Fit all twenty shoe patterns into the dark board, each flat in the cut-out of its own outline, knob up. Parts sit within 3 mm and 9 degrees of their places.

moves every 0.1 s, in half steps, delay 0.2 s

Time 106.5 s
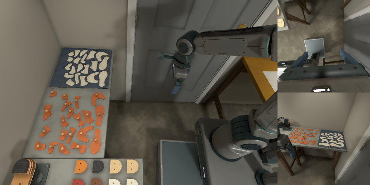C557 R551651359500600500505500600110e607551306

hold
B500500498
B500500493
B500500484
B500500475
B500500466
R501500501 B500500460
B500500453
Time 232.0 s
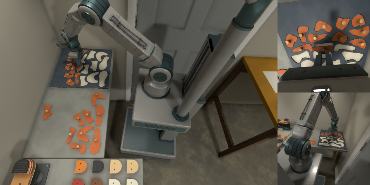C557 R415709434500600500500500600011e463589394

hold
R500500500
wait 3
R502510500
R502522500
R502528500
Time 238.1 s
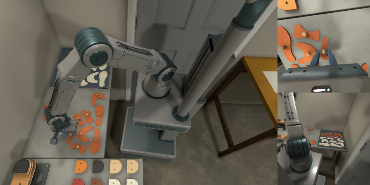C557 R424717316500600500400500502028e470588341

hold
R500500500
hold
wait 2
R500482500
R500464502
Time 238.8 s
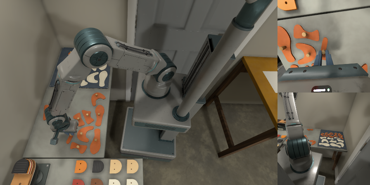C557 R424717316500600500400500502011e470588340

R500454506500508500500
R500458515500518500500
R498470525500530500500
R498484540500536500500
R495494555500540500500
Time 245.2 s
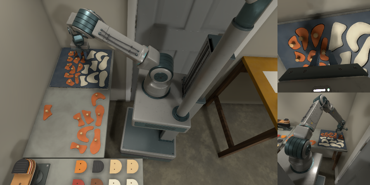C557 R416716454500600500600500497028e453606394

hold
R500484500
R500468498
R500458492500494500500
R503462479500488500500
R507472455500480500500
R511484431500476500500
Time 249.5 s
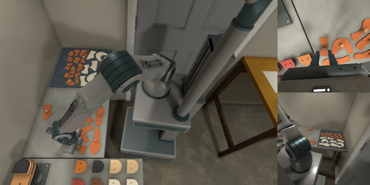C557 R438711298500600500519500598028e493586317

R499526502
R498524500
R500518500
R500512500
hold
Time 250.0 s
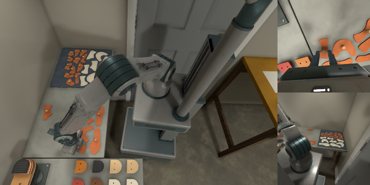C557 R438716298500600500519500598028e491589316

R500502500
R500500500498500500472
hold
hold
hold
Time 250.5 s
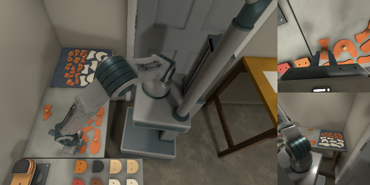C557 R438717298500600500519500598013e490590316

hold
hold
R500482500
R500464502
R500454508500506500500
R499458521502512500500
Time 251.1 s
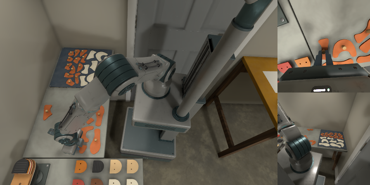C557 R437715298500600499519501598011e490589316

R495470545502520500500
R493482568500526500500
R489494594500528500500e488482532
R488498606500528500500e482484535
R487500613500530500500
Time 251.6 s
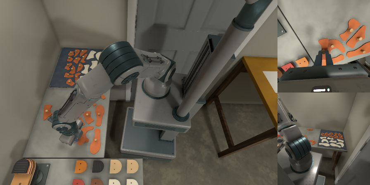C557 R437707309500600500534500594011e493582321

R487500613500530500500
R485500613502528500500
R487500613502528500500
R487498613502528500500
R487498613500528500500
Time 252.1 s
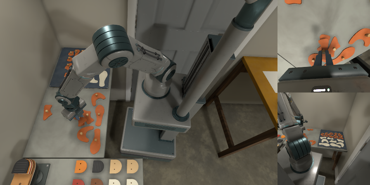C557 R433707338500600500557500582011e487579332

R487500613500530500500
R487500613500530500500
R487500613502528500500
R487500611502528500500e470508545
R487500611500528500500e470512545
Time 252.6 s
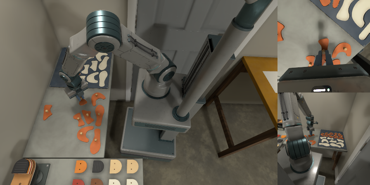C557 R430707367500600500576500565011e479577346

R487500613500528502500e469512549
R487500613500528502500e468514552
R487500613500530500500
R489500610500530500500
R487500611502528500500
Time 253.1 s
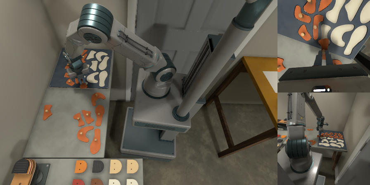C557 R427707396500600500590500543011e471580359

R487500604502528500500
R490504598500528500500
R491506579500526502500
R494506557500524502500
R495506530500516500500
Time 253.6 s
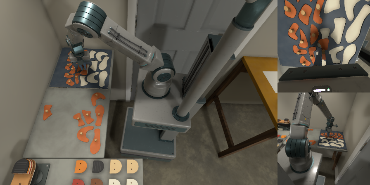C557 R424708423501600500598499519011e463586372

R500506515500510500500
R499506504
R500504502
hold
hold
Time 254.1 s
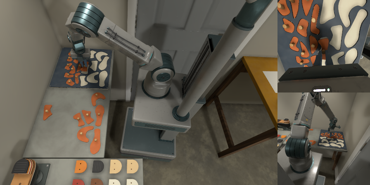C557 R423709429500600500600500508011e460590377

hold
R500500500
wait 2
R500510500500502500500
R500522500
R500528500
R500524500
R502520500
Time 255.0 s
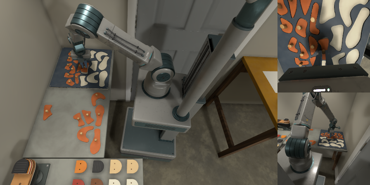C557 R423712429500600500600500507011e459591378

R502514500500500500517
hold
R500502500
hold
hold
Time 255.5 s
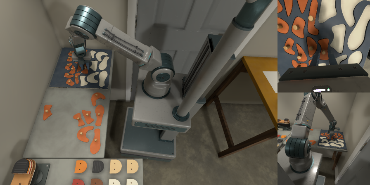C557 R424716429500600500600500507028e458594379

hold
R500484500e503496489
R500468498
R499458490500504500500
R501460479500510500500
R502474458500514500500
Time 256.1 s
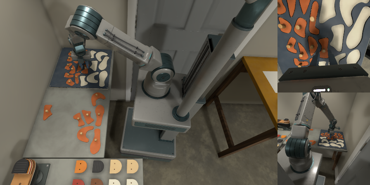C557 R423712429500600500600500507028e458593377

R504486435500516500500
R506496412500518500500
R507498397500520500500
R507500391500520498500
R507500391500520500500
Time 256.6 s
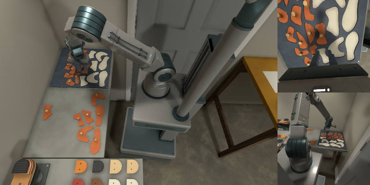C557 R425707410500600500600500491028e464586363

R508500393500520500500e530494422
R508500393500520500500
R505500391500518500500
R505500391500518500500
R508500393500520500500
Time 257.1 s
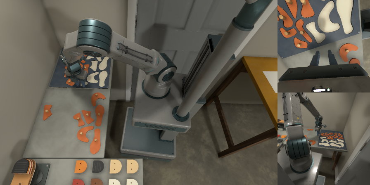C557 R426707385500600500597500475028e471585347

R508500393500520500500
R508500393498520500500
R508500393498520500500e541512436
R507504397500520500500
R505506406500518500500
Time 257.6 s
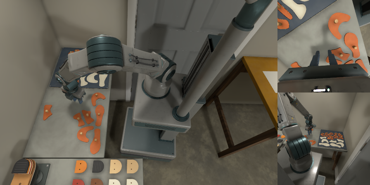C557 R428707357500600500591500459028e481585330

R504510425498516500500
R503514448498516500500
R502514468500512500500
R502512485500506500500
R501506496
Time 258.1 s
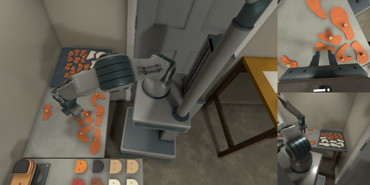C557 R429709337500600500583500445028e488589318

R498502500500502500500
hold
R500500500
hold
hold
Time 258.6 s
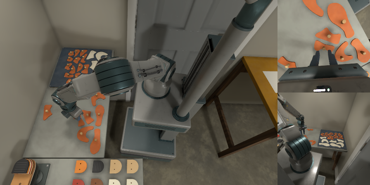C557 R429711336500600500582500443028e489591316

R500512500
R502522501
R502528501
R502526501
R500520500
R498512500
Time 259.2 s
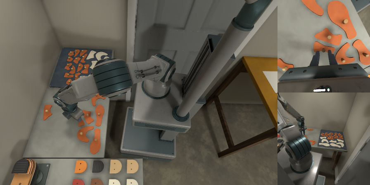C557 R429715336500600500582500443028e487592316

hold
hold
hold
R502500500500500500472
hold
R500500500
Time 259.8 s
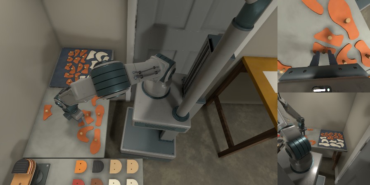C557 R429717336500600500582500443028e485594316

hold
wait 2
R500482500
R500466500500498500500
R501454504500490500500
R500458508500482500500
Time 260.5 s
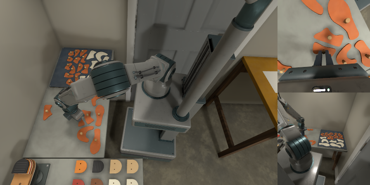C557 R429716336500600500582500443011e486594316

R500470515500472500500
R498484523500464500500e495484520
R497494530500460498500e487488524
R497498536500460498500e483488529
R497500538500460500500e482486534
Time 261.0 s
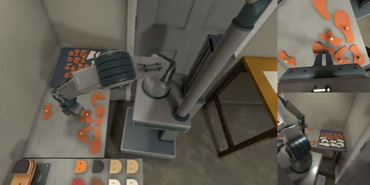C557 R429707340500600500593500463011e488586321

R497498538500460500500e484486533
R499500537500460500500e484488533
R499500537500458500500e484488533
R497500538500458500500
R497500538500460500500
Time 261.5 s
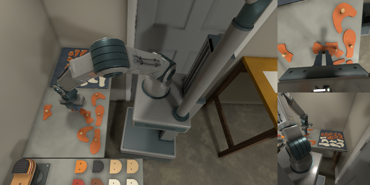C557 R428707348500600500600500495011e484584328

R497500536500460500500
R499498537500460500500
R499500537500460500500
R497500538500460500500
R497500536500460500500
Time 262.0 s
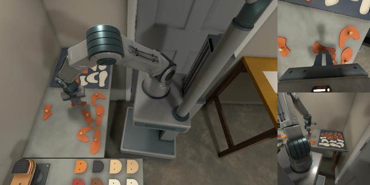C557 R428707358500600500595500532011e480581337

R497498538500460500500
R497500538500460500500
R497500538500460500500
R497500538500460500500
R497500538500458500500
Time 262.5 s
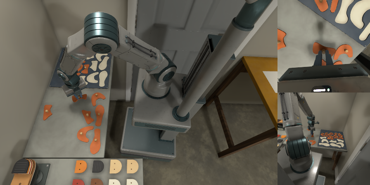C557 R427707368500600500577500563011e476579347

R497500536500458500500
R497498536500460500500
R499498535500460500500
R499500537500460500500e493500531
R497502538500460500500
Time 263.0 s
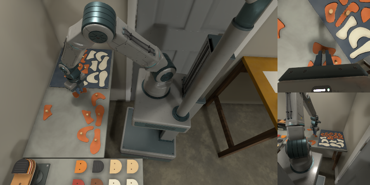C557 R427707377500600500549500587011e474577357

R497500538500460500500
R497500538500460500500
R497500538500460500500
R497500536500460500500
R497498536500460500500
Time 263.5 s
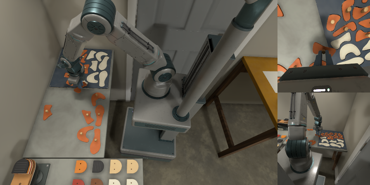C557 R426707387500600500515500599011e472577366

R497498538500460500500
R497500536500460500500
R497500538500460500500
R499500535500460500500
R498500533500458500500
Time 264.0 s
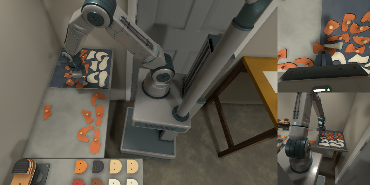C557 R425707397500600500475500597011e472577378

R498502532500460500500
R498506525500462500500
R499508519500468500500
R499508511500476500500
R499506504500486500500
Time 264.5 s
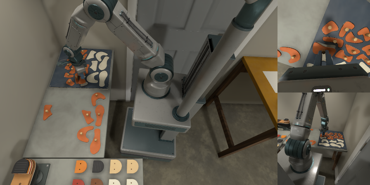C557 R425708405500600500445500584011e472578385

R500504502
R500502500500498500500
R500502500
hold
hold
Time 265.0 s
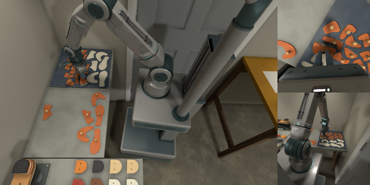C557 R425709406500600500435500576011e471579388

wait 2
R502510500
R502520500
R502526500
R500524500
R500520500
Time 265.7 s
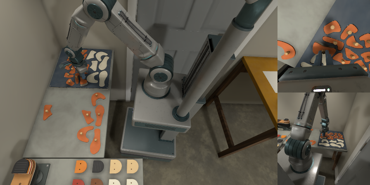C557 R425712406500600500435500576011e470580388

R500514500500500502517
hold
hold
hold
hold
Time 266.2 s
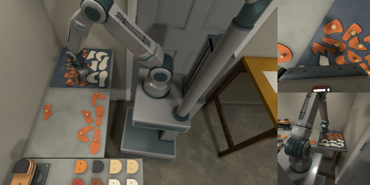C557 R425716406499600500435499576028e468582389

hold
R500486500
R500470498
R496460493498508500500
R487460483497518503500
R475474465497528503500e506488466
R461486446497534505500e494500452
